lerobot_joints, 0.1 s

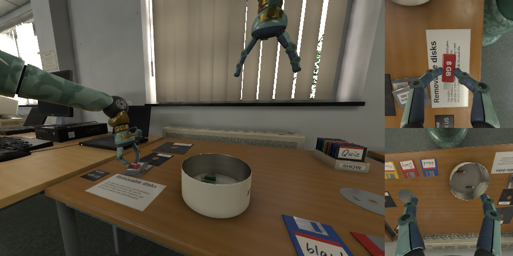R joints 125 18 -94 84 116 -97 -24, 412 -9 322, 0 0 -100, 0 100 0, 83, tips 0 -50 96, 0 49 97. L joints 101 70 -111 87 110 -70 5, 403 324 87, -3 -29 -96, -100 10 0, 12, tips 0 11 96, 0 -12 96. Torso joints 281. Camera 125 33 252, 93 33 -16, 34 -94 0
{"right_j1.pos": 125.5, "right_j2.pos": 18.2, "right_j3.pos": -94.3, "right_j4.pos": 84.0, "right_j5.pos": 116.0, "right_j6.pos": -97.3, "right_j7.pos": -23.5, "right_grip.pos": 100, "right_thumb_x.pos": 0.0, "right_thumb_y.pos": -49.5, "right_thumb_z.pos": 96.5, "right_index_x.pos": 0.0, "right_index_y.pos": 49.0, "right_index_z.pos": 96.9, "left_j1.pos": 101.5, "left_j2.pos": 70.3, "left_j3.pos": -111.4, "left_j4.pos": 87.4, "left_j5.pos": 110.0, "left_j6.pos": -70.0, "left_j7.pos": 5.0, "left_grip.pos": 15, "left_thumb_x.pos": 0.0, "left_thumb_y.pos": 11.4, "left_thumb_z.pos": 96.1, "left_index_x.pos": 0.0, "left_index_y.pos": -11.9, "left_index_z.pos": 96.5, "t1.pos": 281.0}

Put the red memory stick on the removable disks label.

{"right_j1.pos": 125.5, "right_j2.pos": 18.2, "right_j3.pos": -94.3, "right_j4.pos": 84.0, "right_j5.pos": 116.0, "right_j6.pos": -97.3, "right_j7.pos": -23.5, "right_grip.pos": 100, "right_thumb_x.pos": 0.0, "right_thumb_y.pos": -49.5, "right_thumb_z.pos": 96.5, "right_index_x.pos": 0.0, "right_index_y.pos": 49.0, "right_index_z.pos": 96.9, "left_j1.pos": 95.5, "left_j2.pos": 69.2, "left_j3.pos": -112.5, "left_j4.pos": 82.2, "left_j5.pos": 111.3, "left_j6.pos": -64.8, "left_j7.pos": -1.0, "left_grip.pos": 1, "left_thumb_x.pos": 0.0, "left_thumb_y.pos": -4.4, "left_thumb_z.pos": 87.7, "left_index_x.pos": 0.0, "left_index_y.pos": 11.4, "left_index_z.pos": 83.1, "t1.pos": 281.1}
